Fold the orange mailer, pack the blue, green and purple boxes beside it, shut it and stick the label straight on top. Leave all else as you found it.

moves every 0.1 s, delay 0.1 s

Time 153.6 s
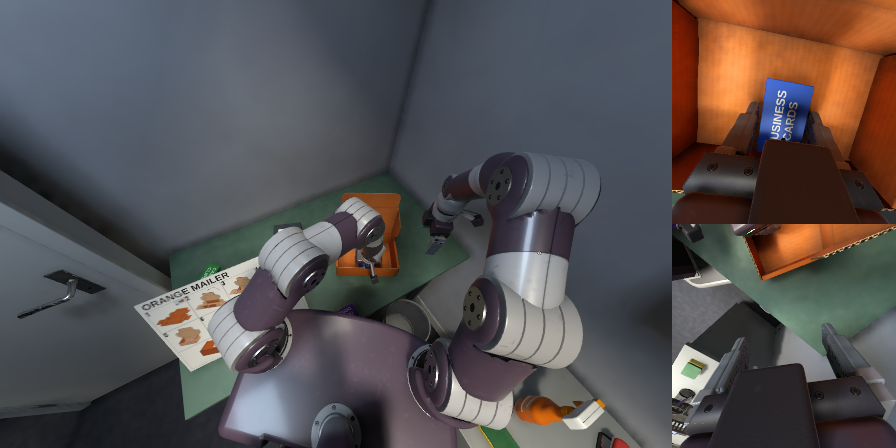C555 R578654348500600499517501599093e566548300 L532712355501595530600501496062e513592319 E512554

L498450499
L493446498
L481446499
Re500502501 L468452499e476453497
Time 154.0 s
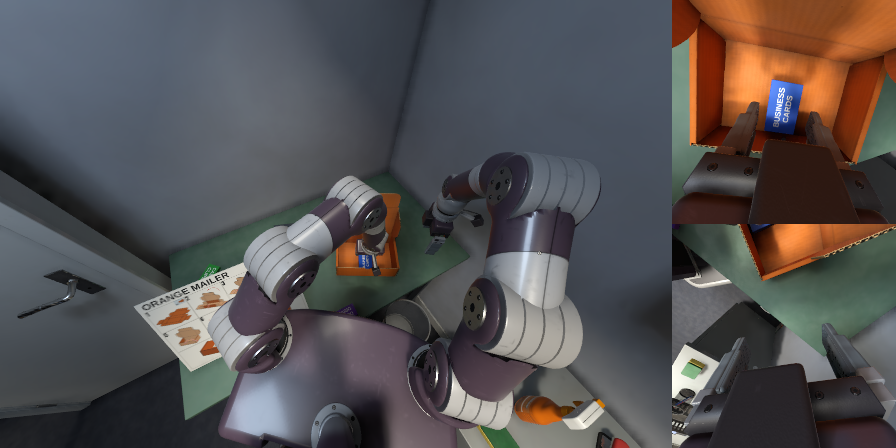C555 R578654348500600499517501599093e566548300 L529688356501595531600500496062e507570316 E512554

L456463499499501501500e470461499
Re500502500 L448471498498501503500e468468502
L443477497496502505500
L441478498495502505514
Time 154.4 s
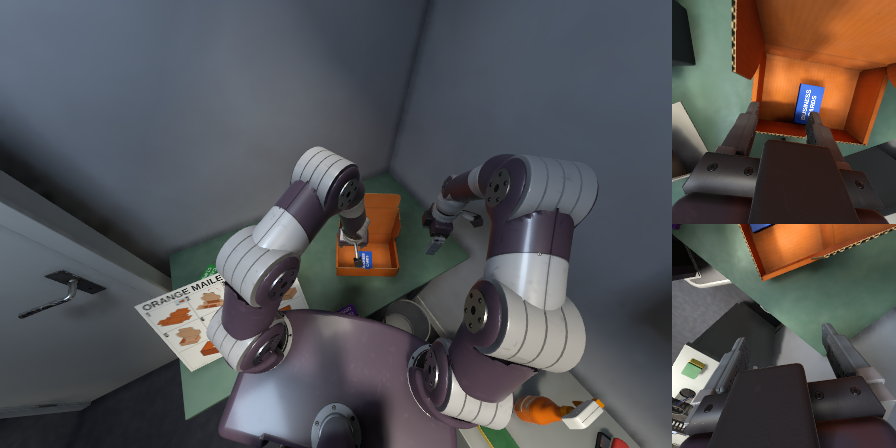C555 R578655348500600499517501599093e566550299 L510676355499596529600502494062e495556316 E512554

L441480498495502505500
L441482498495503505500
L441485499495503504500
L440488500494503503500
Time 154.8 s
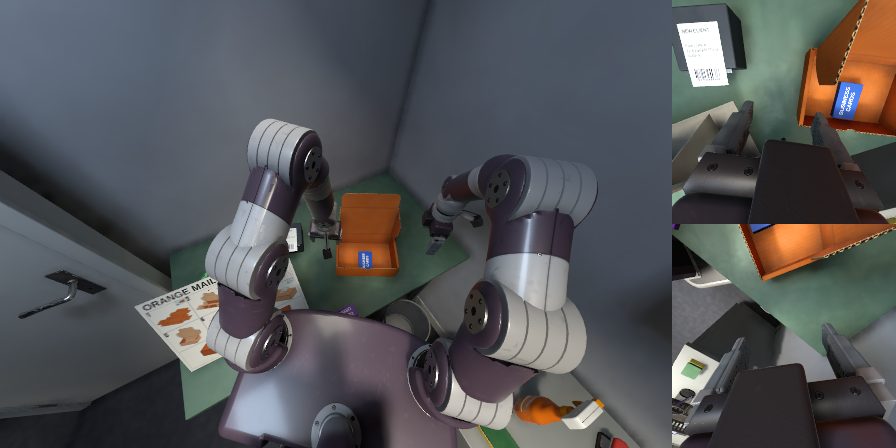C555 R578655348500600499517501599093e566549299 L487668355496598522599507489076e480547318 E512554

L439493501494503503500
L439496503494503503500
L439496504494504502500
L439495503494504501500
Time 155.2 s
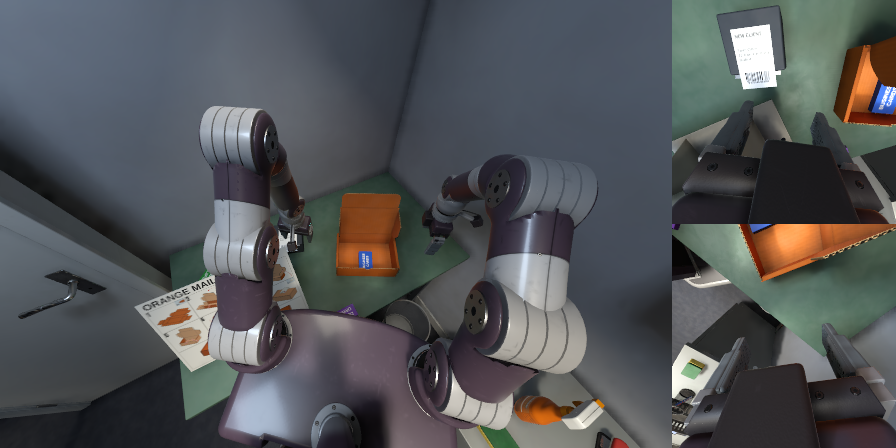C555 R578655348500600499517501599093e566549299 L462666356495599513598508484076e464545321 E512554

L440495504494504500500
L440497504494504500500
L440500501495504500500
L440505498495504499500
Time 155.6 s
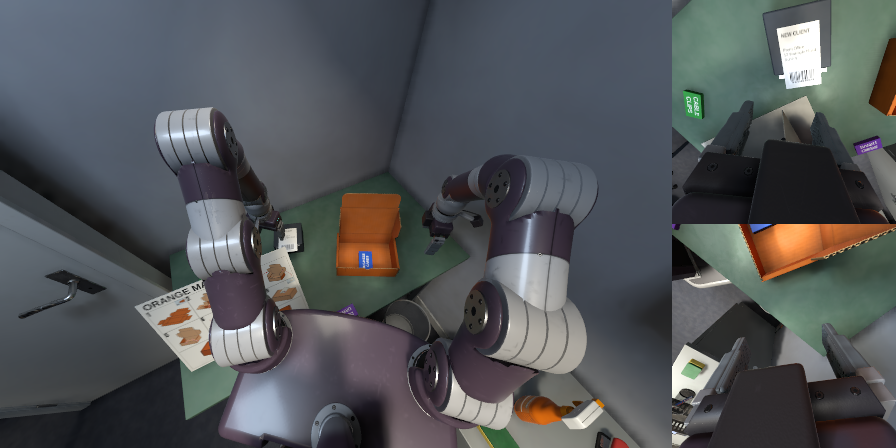C555 R578655348500600499517501599093e567549299 L438665358497600506597504477076e449546322 E512554

L442512493495504498500
L444518489496503498500
L448523486
L449527484
